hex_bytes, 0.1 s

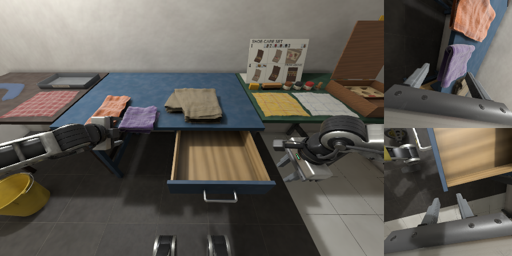R 310 405 198, -1 100 9, 0 -9 100, 40. L -308 391 375, 0 66 75, 0 -75 66, 86. Base. Head 0 45. Camera 1245, 0 71 71, 100 0 0

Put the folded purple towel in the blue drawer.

7288227D9800800800A397D3800811800800800384800800800800800
